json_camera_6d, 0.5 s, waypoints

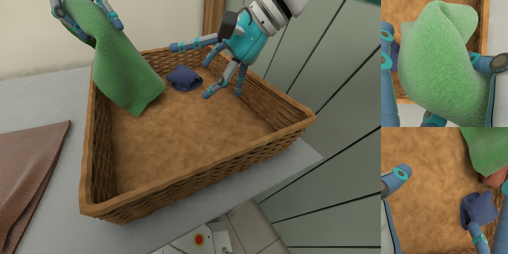R 38 -114 308, -58 42 70, 5 -84 54, 97, tips 0 -55 123, 93 0 111, 0 55 123, -95 0 110. L -211 -219 308, 20 72 66, -44 67 -59, 7, tips 0 34 122, 75 0 122, 0 13 118, -76 0 122. Base. Head -6 49. Camera 292, 0 -66 -75
{"right": {"position": [0.038, -0.114, 0.308], "rotation": [-0.812, -0.352, -0.466, 0.051, -0.838, 0.544], "gripper": 0.097, "thumb": [0.000, -0.055, 0.123], "index": [0.093, 0.000, 0.111], "middle": [0.000, 0.055, 0.123], "ring": [-0.095, 0.000, 0.110]}, "left": {"position": [-0.211, -0.219, 0.308], "rotation": [0.872, 0.173, -0.458, -0.445, 0.671, -0.594], "gripper": 0.007, "thumb": [0.000, 0.034, 0.122], "index": [0.075, 0.000, 0.122], "middle": [0.000, 0.013, 0.118], "ring": [-0.076, 0.000, 0.122]}, "base": [0.000, 0.000, 0.000], "head": [-0.102, 0.848]}

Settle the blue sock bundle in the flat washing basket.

{"right": {"position": [0.029, -0.128, 0.309], "rotation": [-0.735, -0.550, -0.396, 0.228, -0.750, 0.621], "gripper": 0.104, "thumb": [0.000, -0.059, 0.123], "index": [0.096, 0.000, 0.109], "middle": [0.000, 0.059, 0.123], "ring": [-0.097, 0.000, 0.109]}, "left": {"position": [-0.210, -0.225, 0.300], "rotation": [0.867, 0.135, -0.479, -0.434, 0.676, -0.595], "gripper": 0.000, "thumb": [0.000, 0.008, 0.112], "index": [0.075, 0.000, 0.122], "middle": [0.000, 0.038, 0.093], "ring": [-0.075, 0.000, 0.122]}, "base": [0.000, 0.000, 0.000], "head": [-0.102, 0.847]}
